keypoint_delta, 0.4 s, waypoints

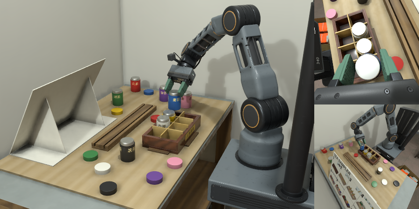R 67 482 1330, -41 67 -62, -84 -1 54, 51. Base. Camera 1444, 0 38 93, 100 0 0

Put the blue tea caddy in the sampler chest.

R501510498493500504509500492 B500500500
